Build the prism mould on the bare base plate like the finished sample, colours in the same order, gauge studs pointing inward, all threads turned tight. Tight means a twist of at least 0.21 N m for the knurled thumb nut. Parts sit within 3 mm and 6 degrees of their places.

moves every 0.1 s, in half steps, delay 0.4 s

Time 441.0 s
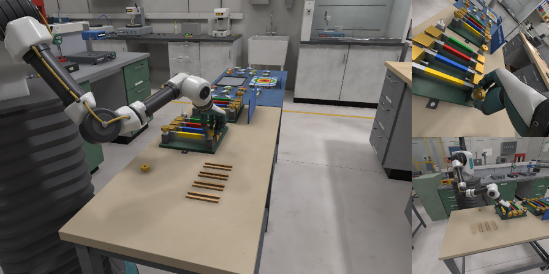C526 R503613497500600500555500583024t515528624i522567626m504567625r488561622l472563610e427578432

R498496499498608499500
R498496499498606499500
R499496497498604499500t501508498
R499496497498604499500t501506499i499494499m500498500
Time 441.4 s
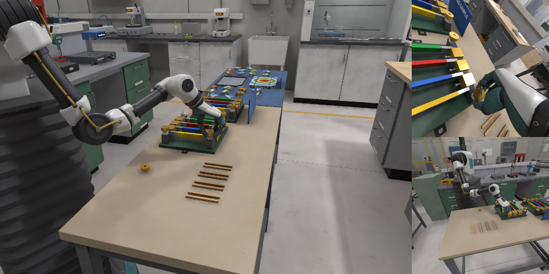C526 R503613497499600501595500530024t515528624i522567626m504567625r488561622l472563610e416584445

R497496498498602499500
R497496498498602499500i499495499m500499500
R497496498498598499500t500505499
R497496498500594500500t499505499i499496499
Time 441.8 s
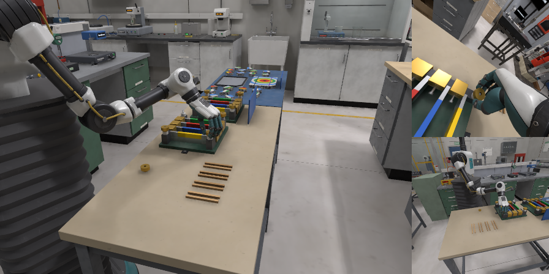C526 R504613497499600501590501457024t516528625i522567626m504567625r488561622l472563610e416580463

R497496498500586500500t499504499m500500499
R497496498500560500500t500504499i499497499
hold
Rt502507499i499496499m500499500
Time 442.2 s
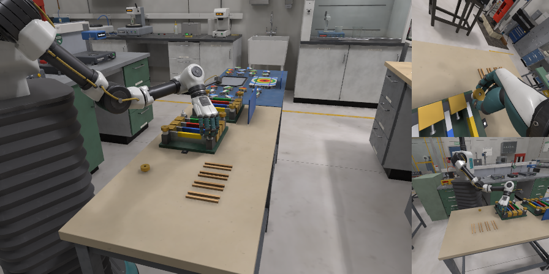C526 R504613497500600500540500409025t516527625i522567626m504567626r488561622l472563610e425568477

R494496499500500500500t502510498i500495499m500498500
Rt502512497i500494498
Rt501507498i500496499
R496496500500500500500t500501500i499500500m500501500
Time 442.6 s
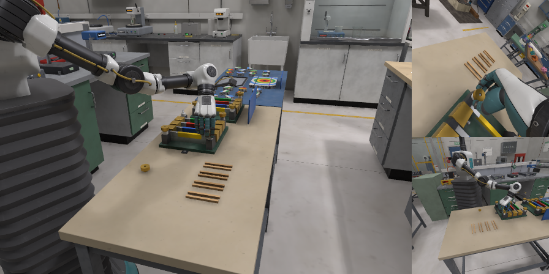C526 R504613497500600500499500400026t514526625i521566626m504567625r488561622l472563610e434556483

R496496500500488500500t499498500i499502500m500502500r500502500l500502500
R496498500500456500500t500496500i499504500m500504500r500504500l500504500
R496498500500424500500t500495500i500505500m500504500r500505500l500505500
R496498500500404500500m500502500r500504500l500504500
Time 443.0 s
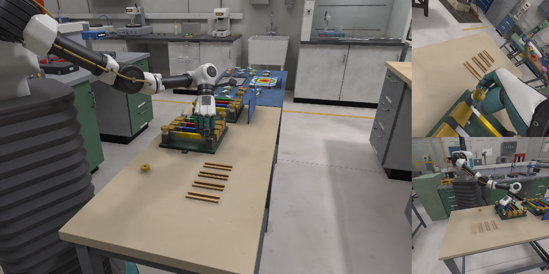C526 R504613497500600500499500400025t515527625i522566626m504567625r488561622l472563610e434556483

R496496500500396500500r500508500l500508500
R496496500500390500500t500500499r500506500
R498496499500388500500t500501500i500499500
R498496499501386498500t500501500
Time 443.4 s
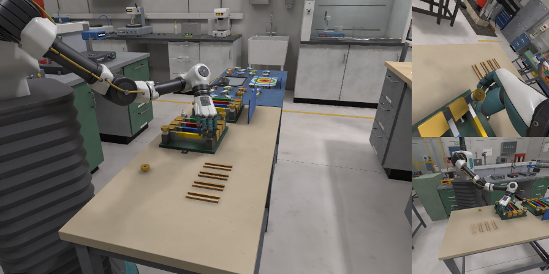C526 R504613497500600500534500406034t515522625i521571626m504571625r488565622l472567610e429565479

R497496498501386498500
R496496500500386500500
R497496501500388500500
R498498499500388500500
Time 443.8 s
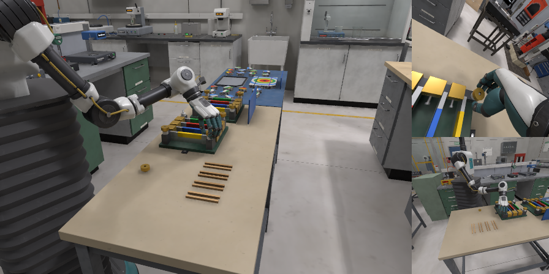C526 R504613497499600500590500456035t515521624i521572626m504571625r488572622l472574610e417579466

R498498499502390501500
R498496499502396501500
R499494502502408501500
R499496502502444501500i500500499
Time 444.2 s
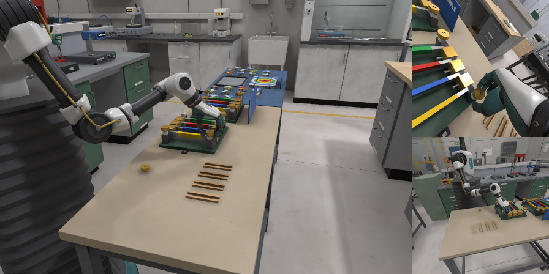C526 R503613497500600499594500533035t515522625i521571626m504571625r488572622l472574610e415584447

hold
hold
R498496499499500502500
hold
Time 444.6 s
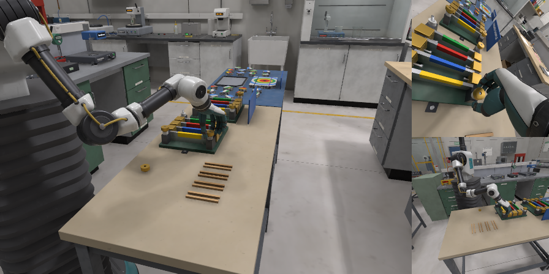C526 R504613497501600499552500585035t515522625i521571626m504571625r488572622l472574610e426579432

hold
R497498501
hold
hold
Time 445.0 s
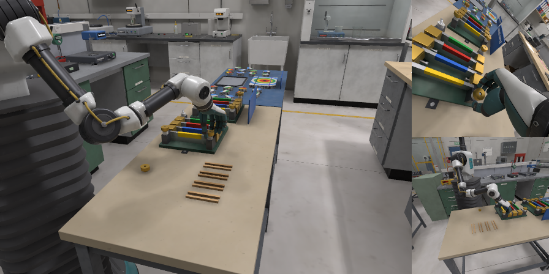C526 R504613497500600500549500587035t515522625i521572625m504571625r488572622l472574610e428577431

R496498502
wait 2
Rt500502500m500499500r500498500
Rt500506500i500490501m500495500r500494500l500490500
R497496501500502500500m500495500
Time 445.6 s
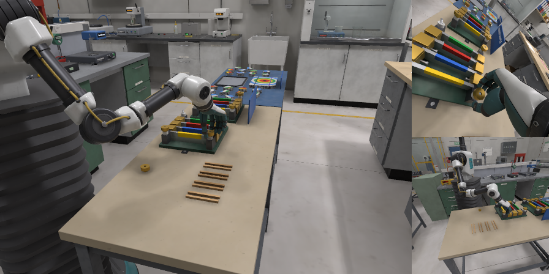C526 R503613497500600500549500587035t515522625i521572625m504571625r488572622l472574610e428577432

Rt500505500i500495500m500495500r500494500l500495499
Rt500501500i499501499r500495500l501497499
Rt501515496i499489497m500497499r500493500l500496500
Rt503528490i499481494m500493497
R498498499l500497500
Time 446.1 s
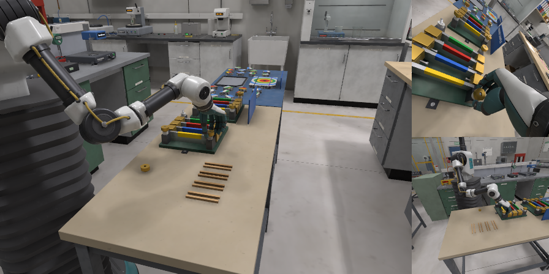C526 R503613497500600500549500587027t515526625i522567627m504568626r488567622l472567610e428577432

R498496499500504500500t502525491i499481494m501492497
R498496499500520500500
R500496500500540500500t501526491i499480494
R498496499500554500500t502528489i498479493m500491496
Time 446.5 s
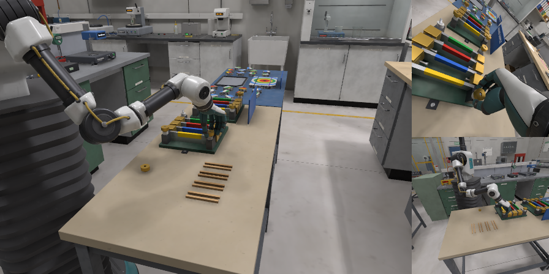C526 R503613497500600500550500587023t515528624i521566626m504566626r488560622l472562609e428578432

R498496499499554497500t504529489m500490496
R498496499499536497500t505527490i498481494
Rt505525491i499482494m500491497
Rt505524492
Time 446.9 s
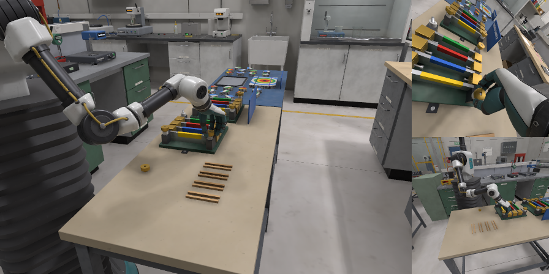C526 R503613497499600500561500579023t515529624i522566626m504567625r488559622l472561609e425579433

Rt505522492i498483495
Rt504522493i498484495m500492497
R498496499498510499500t504521493
R498496499500524500500t504520493
